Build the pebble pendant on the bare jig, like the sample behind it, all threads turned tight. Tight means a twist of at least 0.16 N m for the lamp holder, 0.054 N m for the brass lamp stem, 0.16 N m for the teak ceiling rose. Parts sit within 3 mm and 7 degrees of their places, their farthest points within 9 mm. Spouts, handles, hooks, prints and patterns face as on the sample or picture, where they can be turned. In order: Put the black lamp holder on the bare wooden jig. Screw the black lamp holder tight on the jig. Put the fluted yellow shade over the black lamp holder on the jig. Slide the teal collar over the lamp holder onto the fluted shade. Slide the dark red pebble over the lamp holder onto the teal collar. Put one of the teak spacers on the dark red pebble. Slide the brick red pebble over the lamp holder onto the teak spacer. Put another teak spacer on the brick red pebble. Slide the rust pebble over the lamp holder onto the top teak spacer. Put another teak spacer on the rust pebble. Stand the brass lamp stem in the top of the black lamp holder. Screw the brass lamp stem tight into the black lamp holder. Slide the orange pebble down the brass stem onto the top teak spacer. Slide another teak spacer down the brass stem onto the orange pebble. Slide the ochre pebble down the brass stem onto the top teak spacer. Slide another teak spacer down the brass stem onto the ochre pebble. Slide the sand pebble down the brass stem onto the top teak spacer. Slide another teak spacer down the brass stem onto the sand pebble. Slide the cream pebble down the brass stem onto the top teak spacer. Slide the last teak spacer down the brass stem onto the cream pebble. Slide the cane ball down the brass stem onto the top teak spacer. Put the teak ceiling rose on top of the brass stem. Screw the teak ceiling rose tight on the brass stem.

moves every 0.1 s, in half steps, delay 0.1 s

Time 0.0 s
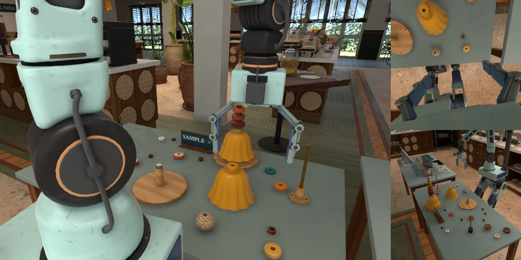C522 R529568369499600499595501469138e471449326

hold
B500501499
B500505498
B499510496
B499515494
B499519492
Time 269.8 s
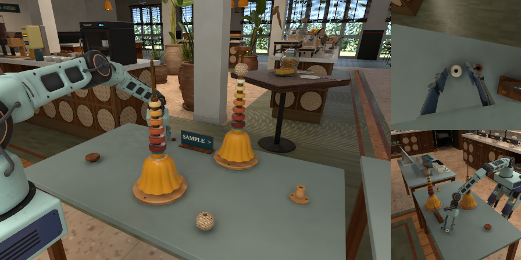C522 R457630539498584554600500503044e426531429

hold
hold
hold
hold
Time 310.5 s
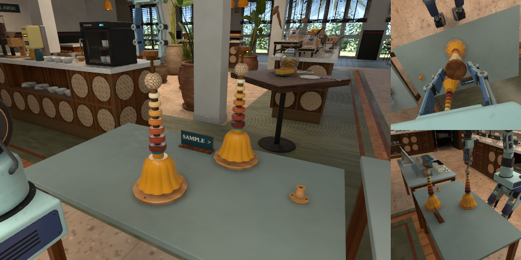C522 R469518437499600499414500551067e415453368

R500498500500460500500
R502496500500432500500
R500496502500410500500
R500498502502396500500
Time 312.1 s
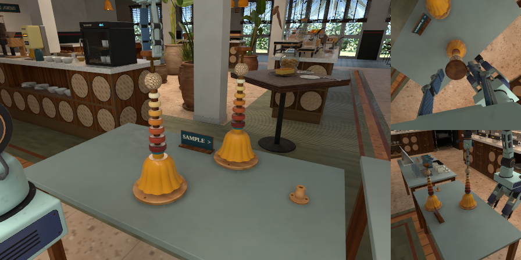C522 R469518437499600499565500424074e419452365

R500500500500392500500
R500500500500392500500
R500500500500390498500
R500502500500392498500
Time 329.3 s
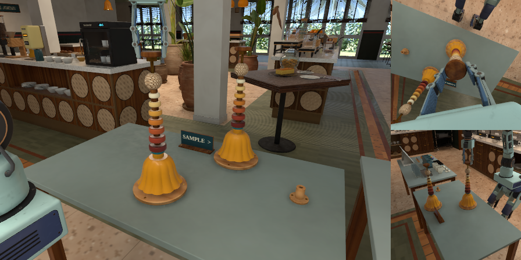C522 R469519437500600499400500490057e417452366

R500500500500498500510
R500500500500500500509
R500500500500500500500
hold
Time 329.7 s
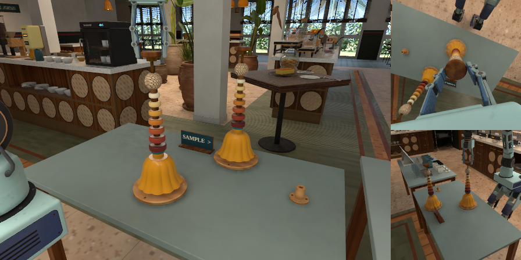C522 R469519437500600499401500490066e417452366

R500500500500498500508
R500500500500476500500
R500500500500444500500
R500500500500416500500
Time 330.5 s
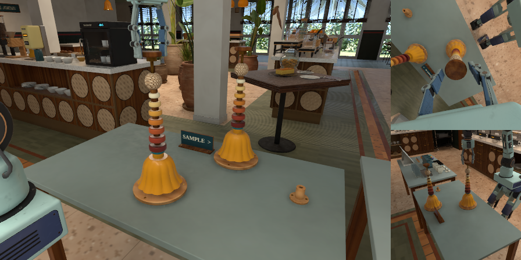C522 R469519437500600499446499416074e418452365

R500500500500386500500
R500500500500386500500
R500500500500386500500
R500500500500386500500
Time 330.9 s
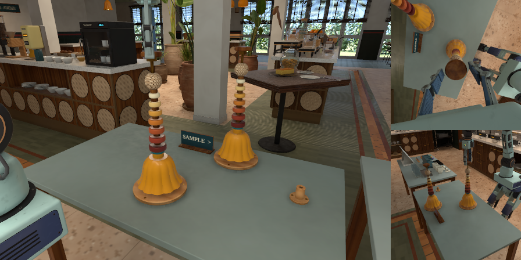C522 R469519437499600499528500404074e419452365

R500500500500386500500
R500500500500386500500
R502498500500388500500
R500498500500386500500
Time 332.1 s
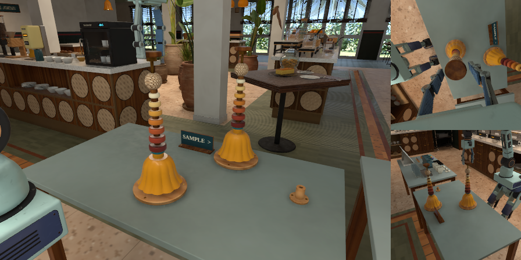C522 R469519437499600499530501595074e422452363

R500500500500420500475
R500500500500450500500
R500500500500480500500
hold
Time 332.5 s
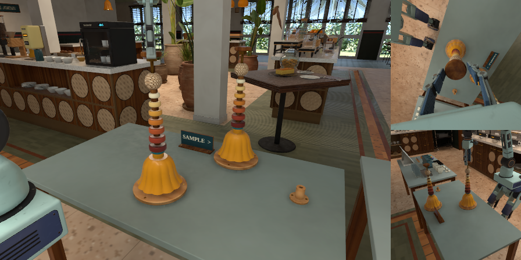C522 R469519437499600499480500598058e422452363

R500500502500500500500
hold
R500502500500502500500
R500502500500524500500
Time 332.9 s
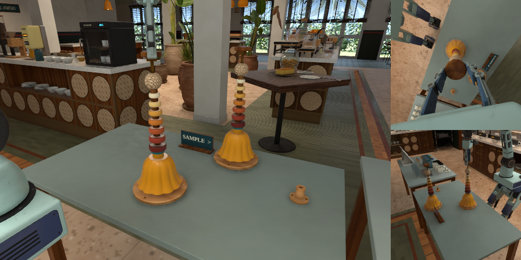C522 R469519437499600499480501598057e422452363

R500502500500550500500
R500502500500576500500
R500502500500594500500
R500502502500604500500e491500507
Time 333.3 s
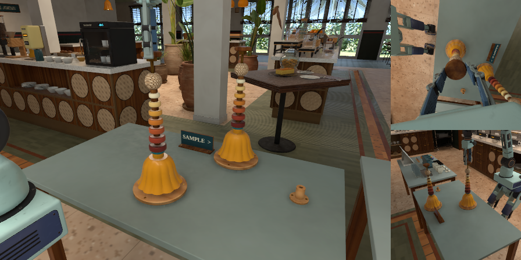C522 R469519437499600499523501597057e422452363

R500502502500604500500
R500502502500606500500
R500502500500606500500
R500502500500604500500
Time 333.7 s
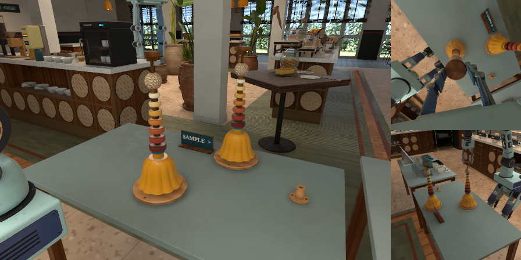C522 R469519437500600499585501553057e420452364

R500502500500606500500
R500502502500604500500
R500502502500604500500
R500502500500604500500
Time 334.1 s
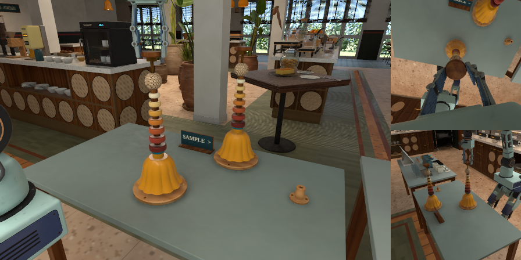C522 R469519437500600499597500477057e420452365

R500502500500604500500
R500502500500604500500
R500502502500604500500
R500502500500606500500
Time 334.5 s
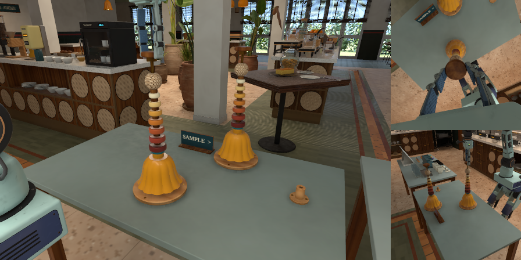C522 R469519437500600499554499416057e419452365

R500502500500606500500
R500502500502606500500
R500502502500604500500
R500502502500604500500
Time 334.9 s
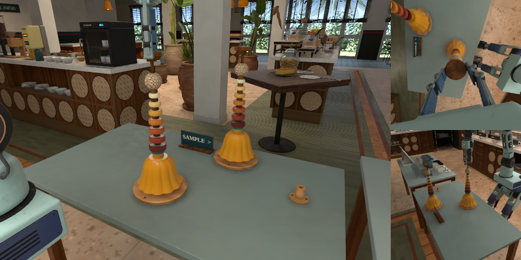C522 R469519437500600499478499402057e418452366

R500502502500604500500
R500502500502594500500
R500502500500578500500
R500502500500566500500
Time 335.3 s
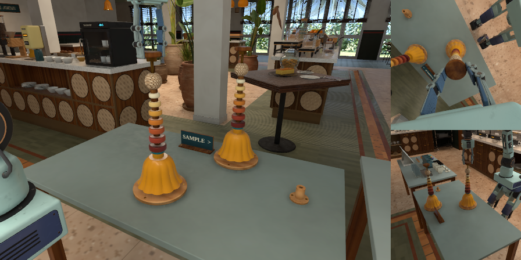C522 R469519437499600499419499441057e417452366

R500502500500558500500
R500502500500548500500
R500502502500538500500
R500502500500528500500
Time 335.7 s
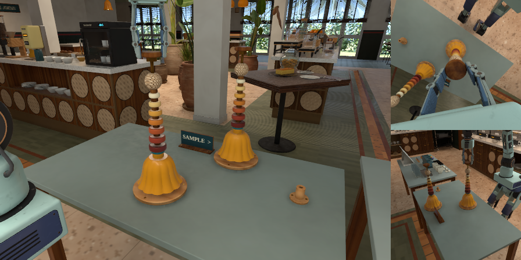C522 R469519437499600499403499477057e417452367

R500502500500518500500
R500502500500512500500
hold
R500502500500504500500
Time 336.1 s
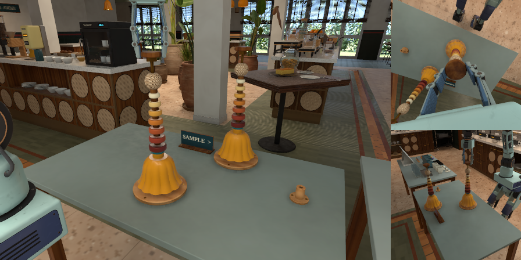C522 R469519437499600499401499488057e417452367

hold
hold
R500502500500500500522
hold
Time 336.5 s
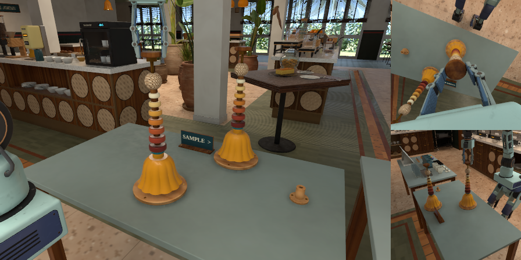C522 R469519437499600499401499489057e417452367

hold
hold
hold
hold
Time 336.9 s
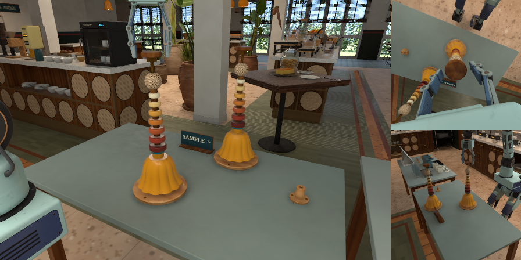C522 R469519437499600499401499489080e417452366

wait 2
R500484500
R500466500
R500438500
R500416500e500506518
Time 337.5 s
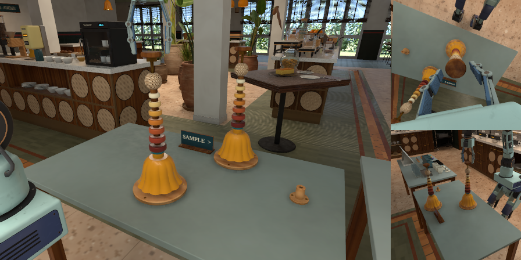C522 R469514437499600499401499489080e417453367

R500410500
R500420500
R502442500
R500466500
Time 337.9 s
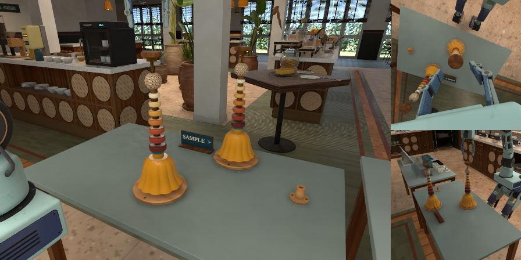C522 R469496437500600500401500489080e419454372

R498486500
hold
hold
hold
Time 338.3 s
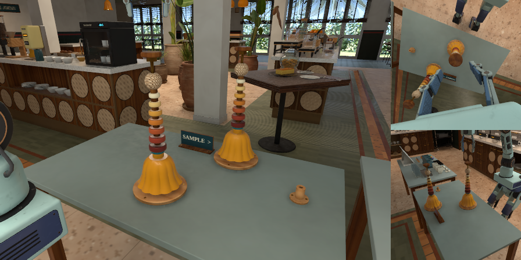C522 R469493437499600499401499489080e419455373

hold
hold
hold
hold
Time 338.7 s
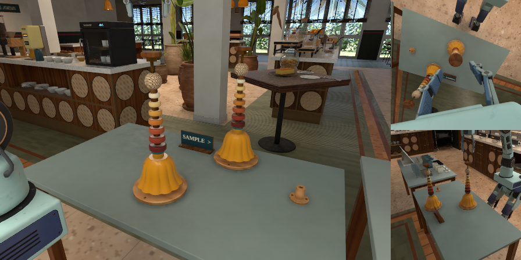C522 R469493437499600499401499489080e419455373

hold
hold
hold
hold
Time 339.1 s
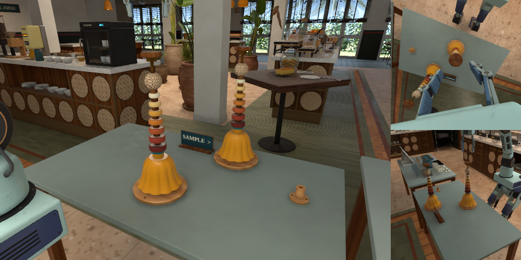C522 R469493437499600499401499489080e419455373

done
